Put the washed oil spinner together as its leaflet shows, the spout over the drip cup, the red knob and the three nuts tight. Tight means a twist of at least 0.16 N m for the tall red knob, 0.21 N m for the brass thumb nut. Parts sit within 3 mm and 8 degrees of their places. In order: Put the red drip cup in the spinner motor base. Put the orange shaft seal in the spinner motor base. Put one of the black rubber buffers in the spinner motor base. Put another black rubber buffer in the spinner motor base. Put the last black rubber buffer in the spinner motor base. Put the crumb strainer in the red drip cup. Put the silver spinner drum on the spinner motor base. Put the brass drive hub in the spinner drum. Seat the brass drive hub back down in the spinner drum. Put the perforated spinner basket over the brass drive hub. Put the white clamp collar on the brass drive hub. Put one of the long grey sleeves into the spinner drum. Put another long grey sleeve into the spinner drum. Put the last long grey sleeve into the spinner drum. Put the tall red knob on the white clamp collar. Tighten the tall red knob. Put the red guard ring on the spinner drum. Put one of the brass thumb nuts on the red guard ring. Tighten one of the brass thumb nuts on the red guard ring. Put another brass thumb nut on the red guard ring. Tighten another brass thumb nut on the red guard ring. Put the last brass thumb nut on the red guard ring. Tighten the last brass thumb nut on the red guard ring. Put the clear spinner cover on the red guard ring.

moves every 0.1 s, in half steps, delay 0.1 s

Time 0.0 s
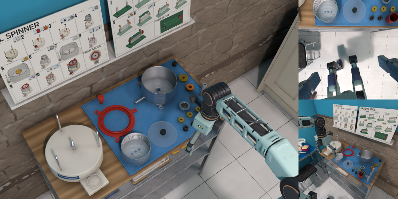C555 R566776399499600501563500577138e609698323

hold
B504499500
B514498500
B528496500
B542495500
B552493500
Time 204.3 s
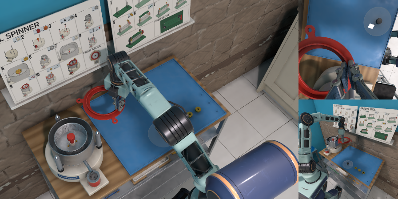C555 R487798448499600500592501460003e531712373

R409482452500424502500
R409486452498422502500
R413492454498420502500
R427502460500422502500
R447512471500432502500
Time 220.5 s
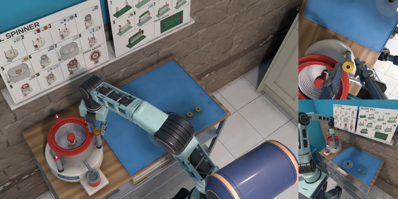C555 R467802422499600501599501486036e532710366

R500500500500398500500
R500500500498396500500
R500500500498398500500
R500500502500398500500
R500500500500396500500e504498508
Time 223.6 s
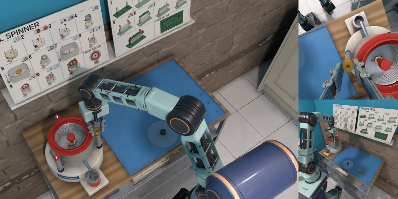C555 R467802423499600500410499456028e541709380

R500500500500592500500
R500500500500604500500
R500500500500608500500
R500500500500610500500
R500500500500608500500
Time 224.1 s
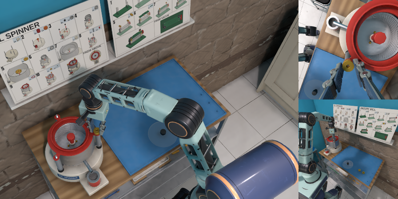C555 R467802423499600500407499537028e539708377

R500500498500608500500
R500500498500610500500
R500500500500608498500
R500500500500608498500
R500500500500610500500e486502480
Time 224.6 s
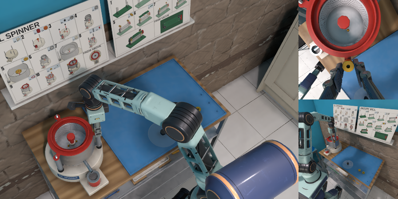C555 R467802422499600500482500598027e537709374

R500500500500608500500
R500500500500608500500
R500500500500610500500
R500500500500608500500
R500500500500610500500
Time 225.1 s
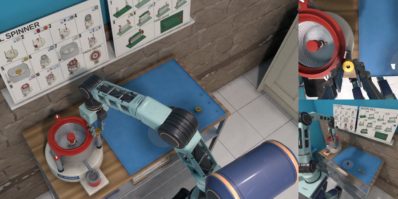C555 R467802422499600500567501574027e534709370

R500500500500606498500
R500500500500608498500
R500500500500610500500
R500500500500608500500
R500500500500606498500
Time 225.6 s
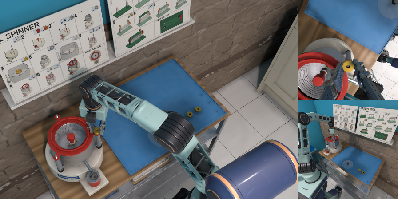C555 R467802422499600500596501472027e531710366

R500500500500608498500e481510478
R500500500500600498500
R500500500500582498500
R500500500500556500510
R500498500500524500509
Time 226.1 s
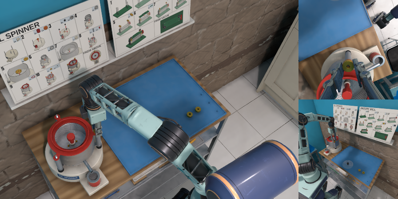C555 R467802422499600500536500407027e527712361

hold
hold
R500502500
hold
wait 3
R500500500500474500500
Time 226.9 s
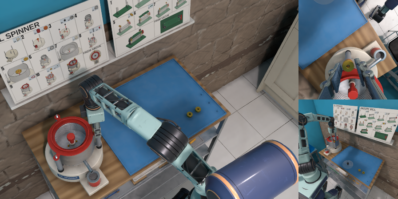C555 R467802422499600500526500403036e527712360

R500500500500446500500
R500500500500422500500
R500498500500406500500
R500498500500398500500
R500500500500396500500
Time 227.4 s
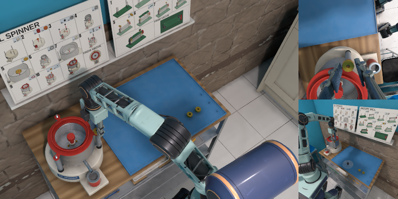C555 R467802422499600500571501430036e529711363

R500500500500396500500
R500500500500396500500
R500500500500400500500
R500500500500398500500
R502500500500398500500e508498510
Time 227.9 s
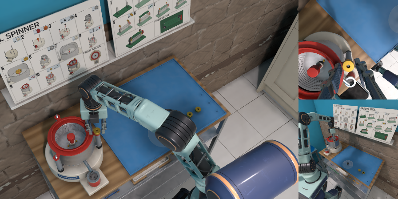C555 R467802422499600500598501520036e533710368

R500500500498396500500
R500500500500396500500
R500500502500398500500
R500500500500396500500
R500500500500398500500
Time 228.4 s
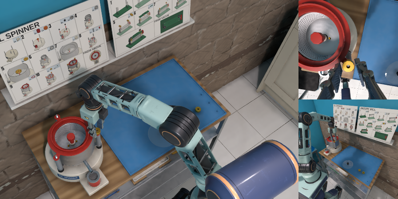C555 R467802422499600500539500592036e536709372

R500500500500398500500
R500500500500398500500
R500500500500396500500
R500498500500398500500
R500498500500396500500
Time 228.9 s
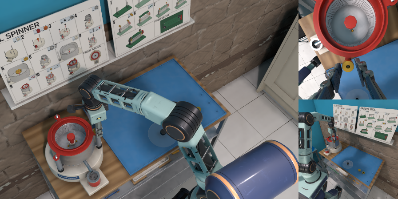C555 R467802422499600500448499585036e538709375

R500500500500398500500e504500508
R500500500500398500500
R498500498500402500500
R500500502500414500500
R500500502500434500500
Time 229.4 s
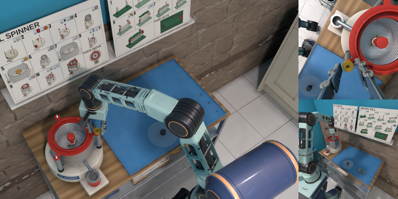C555 R467802422499600500401499515036e540708378

R500500500500464500500
hold
hold
R500500500500500500464
hold
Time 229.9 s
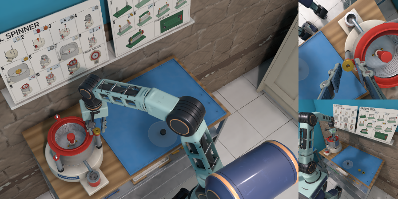C555 R467802423499600500403499474036e541709380

hold
hold
hold
hold
R498500500500504500500
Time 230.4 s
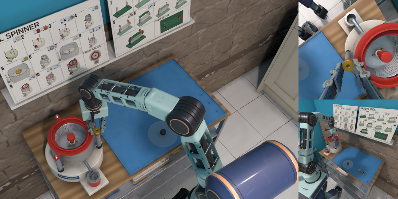C555 R467802423499600500403499474027e541709380

R498500500500526500500
R500500500500552500500
R500500500500578500500
R500500500500594500500
R500500500500602500500
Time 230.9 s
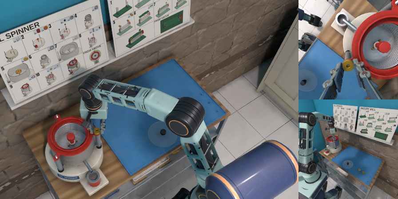C555 R467802423499600500400499509027e540709379

R500500500500602500500
R500500500500606500500
R500500500500604500500
R500500500500604500500e488500482
R500500500500604500500
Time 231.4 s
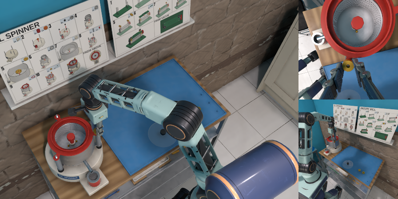C555 R468802423499600500450500587027e538709375

R500500500500602500500
R500500500500602500500
R500500500500602500500
R500500500500604500500
R500500500500604500500
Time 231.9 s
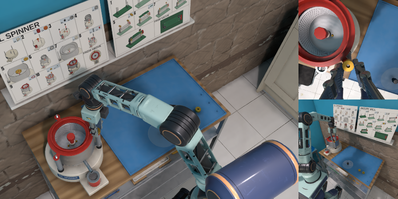C555 R468802422499600500544501590027e536709371

R500500500500604500500
R500500500500602498500
R500500500500602498500
R500500500500604500500
R500500500502600500500e484508480
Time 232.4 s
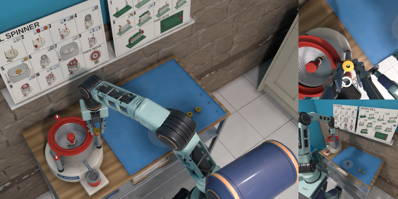C555 R467802422499600500599501514027e533710368

R500500500500602498500
R500500500500604498500
R500500500500602498500
R500500500500602498500
R500500500500584498500
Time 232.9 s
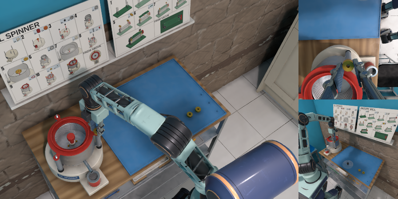C555 R467802422499600500568501427027e529711363

R500500500500568498510
R500500500500540498509
hold
R500500500500500500500
hold
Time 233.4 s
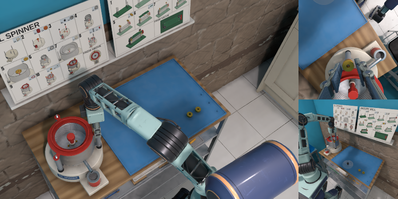C555 R467802422499600500525500403036e527713361

hold
hold
hold
R500500500500474500500
R500500500500446500500
R500500500500422500500
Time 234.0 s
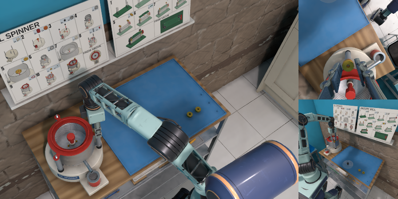C555 R467802422499600500538500407036e528712361

R500500500500406500500
R500500500500398500500
R500500500500396500500
R502498500500396500500e510494510
R502498500500396500500
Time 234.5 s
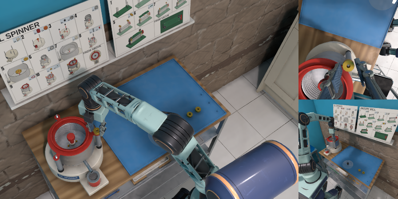C555 R467802422499600500596501471036e531711366

R500500498498396500500
R500502500498398500500
R500500502500398500500
R500498500500396500500
R500500500500396500500
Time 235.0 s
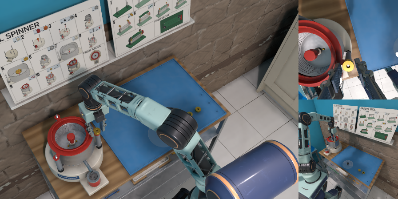C555 R467802422499600500578500562036e534709369

R500500502500396500500
R500500502500400500500
R500500500500400500500
R500500500500398500500
R500500500498396500500
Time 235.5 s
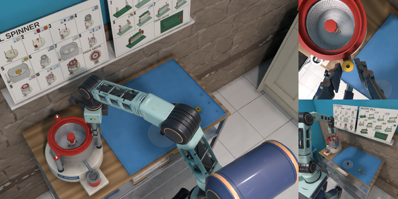C555 R467802422499600501493499600036e537709373

R500500500498396500500
R500500500500396500500e506500506
R500500500500398502500
R498500498500396500500
R500500502500398500500
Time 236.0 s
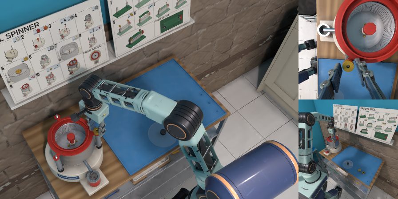C555 R467802422499600500414499550036e539709376

R500500500500402500500
R500500500500416500500
R500500500500434500500
R498500500500462502500
hold
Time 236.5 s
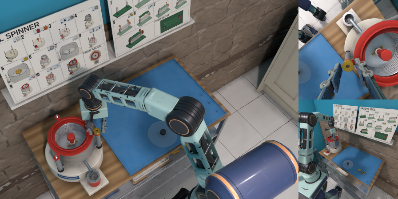C555 R467802423499600500403499477036e541709380

R500500500500498500500
R500500500500500498464
hold
hold
hold
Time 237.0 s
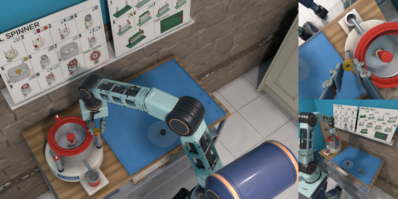C555 R467802423500600500403500474028e541709380

hold
hold
R500500500500526502500
R500500500500554502500
R500500500500580500500
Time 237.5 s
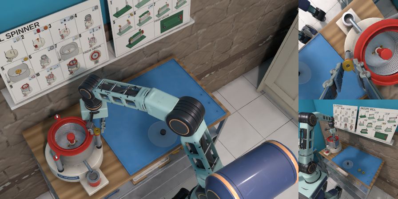C555 R467802423499600500401499487027e541709380

R500500500500596500500
R500500500500600500500
R500500500500606500500
R500500500500604500500
R500500502500604500500e488500482
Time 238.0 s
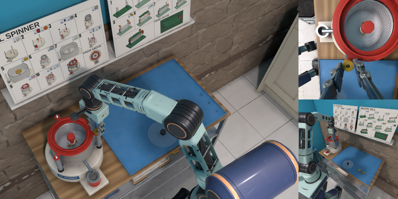C555 R468802423499600500429499570027e539709377

R500500502500604500500
R500500502500604500500
R500500502500606500500
R500500502500604500500
R502500502500604500500
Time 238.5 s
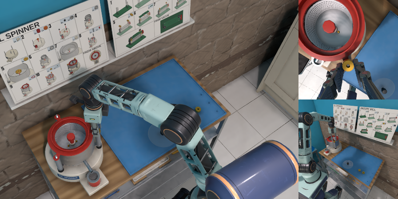C555 R468802422499600500517500598027e536709373

R502500502500604498500
R502500502500602498500
R502500502500604500500
R502500502500606500500
R502500500500604500500
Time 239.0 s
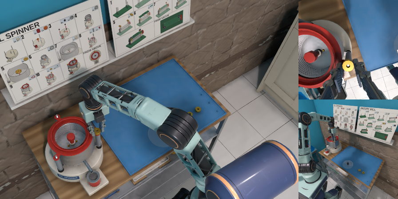C555 R467802422499600500591501541027e534709369

R502500500500602498500
R502500500500604498500e485506478
R502498500500604498500
R502498500500606498500
R502498500500604498500
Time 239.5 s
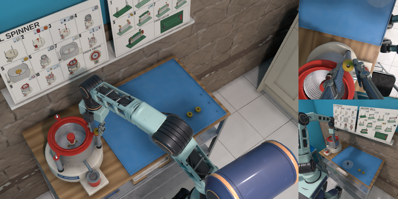C555 R467802422499600500585501448027e531711365

R502498500500602498500
R502498500500586498500
R502498500500570498500
R502498500500542500500
hold
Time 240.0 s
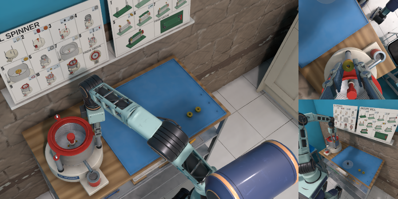C555 R467802422499600500525500403029e527712361

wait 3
R500498498
hold
hold
R500498498500502500510
R500498498500502500508
hold
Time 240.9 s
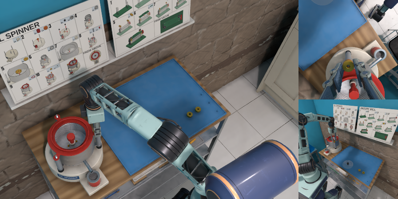C555 R467802422499600500523500403029e528712360

hold
R500490500500498498500
R500472500500494500500
R502462500500484500500
R504466502500474500500
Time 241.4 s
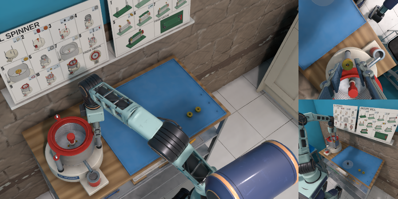C555 R467799422499600500524500403036e528712360

R518484508500456500500
R541498523500436500500
R567510538500426500500
R583526544500428500500
R589538546500434500500
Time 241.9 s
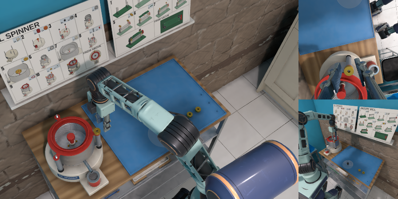C555 R476795427499600500566501425036e536708364

R591542548500438498500
R593544550500438498500
R591542548500440500500
R593544548500440500500
R593544548500440500500
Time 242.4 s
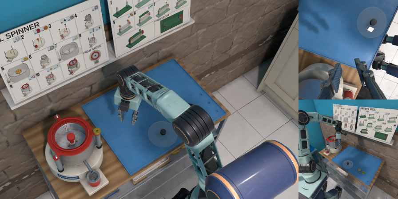C555 R501807439499600500597501474036e545704370

R591542548500440498508
R591542546500440498500e505506530
R593544548502438500500
R591542548502440500500
R593544550500438498500
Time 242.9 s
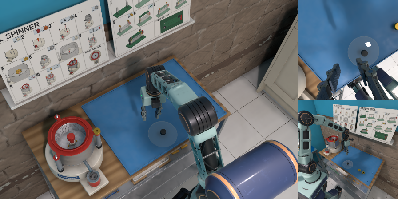C555 R526819452499600500596501529044e549705379

R591544550500438500500
R589542548502440500500
R593542548502440500500
R589542548500440500500
R589542548500440500500
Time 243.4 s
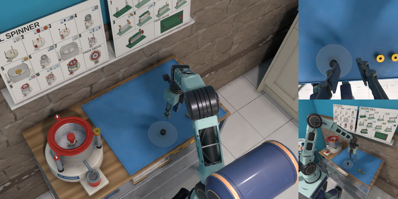C555 R552831465499600500564500577044e554709394

R585540544502444500500
R579536540502448500500
R559526529502460498500
R536516519502476498500
R516508510502488500500
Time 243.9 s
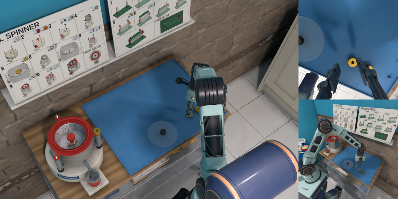C555 R573841476499600500521500598044e563716408

hold
hold
hold
R500514500
R500528500
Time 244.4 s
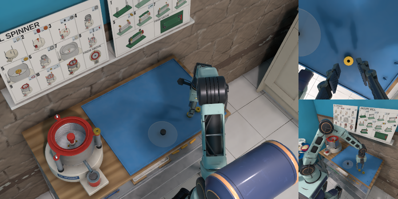C555 R575842477499600501516499599044e564717409

R500538500
R502538500
R502530500
R500520500502500500460e490508508
R498510500502500500460e490504504
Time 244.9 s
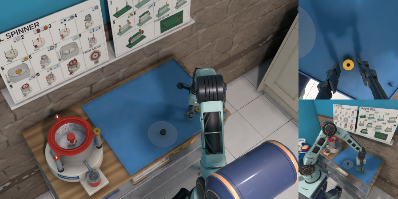C555 R576850477500600501516499599044e564720414

R498502500500500500460e496502500
R502500500500500500466
hold
R500500500
R498496500
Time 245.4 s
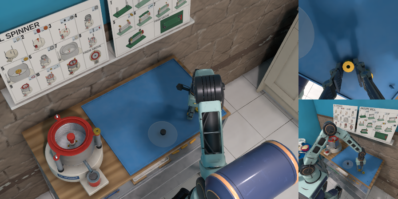C555 R576852477499600501516499599029e563721414

R494482496500498500500
R484464490500492500500
R459454473500478500500
R433452454500466500500
R421454446500460498500
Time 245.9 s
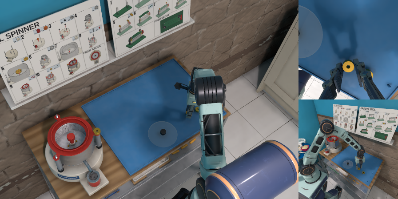C555 R571845474499600501508499600029e562717409

R417454444498458500500
R415456444498458500500
R417456446498458500500
R415456444498458500500
R413454444498456502500
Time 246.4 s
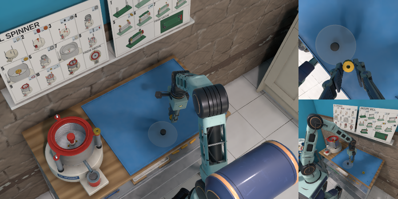C555 R551834461500600502473498596029e560707392

R415454442498456500500
R417456444498458500500
R413456442500458502500
R415456444500458502500
R417454444498456500500
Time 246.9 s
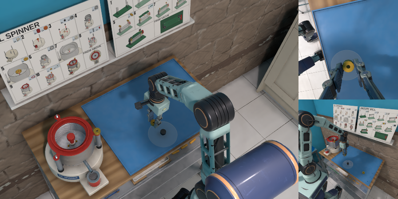C555 R525821445499600501434498575029e560702379

R417456446498458500500
R415456444498458502500
R415456442498458502500
R415456444500458500500
R415456444500456500500
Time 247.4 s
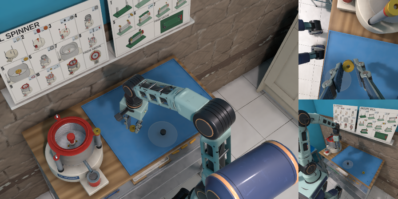C555 R502808429499600500410499543029e559701373

R415456444500456500500
R415456444498458502500
R417456444498458502500
R415456444500458502500
R415456444500458500500
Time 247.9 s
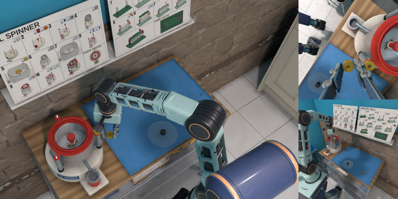C555 R478796414499600500400499504029e553703373

R415456444500456500500
R417456444498458502500
R417456444498458502500
R415458444500456502500
R411466448500452500500
